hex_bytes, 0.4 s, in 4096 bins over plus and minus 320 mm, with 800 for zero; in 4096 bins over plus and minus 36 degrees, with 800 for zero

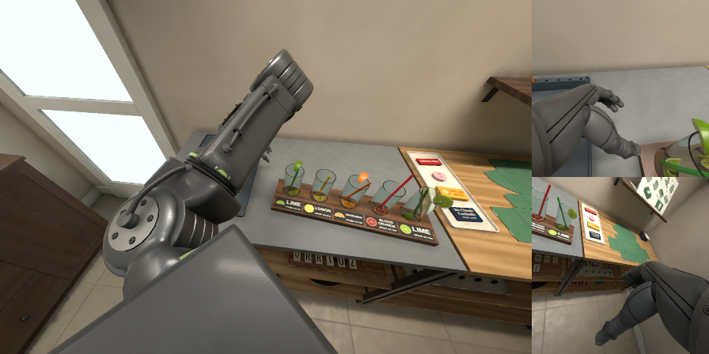R 507 276 -161, 0 100 0, 76 0 64, 81, tips 13 -10 103, 18 89 104, 3 90 105, -11 90 102, -24 88 86. L 8 481 552, 68 71 -19, -7 -19 -98, 62, tips 12 -2 105, 20 -77 106, 5 -77 105, -9 -34 55, -18 -32 50. Base. Head 50 48. Camera 1486, 0 74 67, 100 0 0

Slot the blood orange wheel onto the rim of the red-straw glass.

8028017FF8008008000008008008008008008008008008008008008008008008005196EA656BB16F455A3A0800800800800800800800800800800800800800800800800800800800800
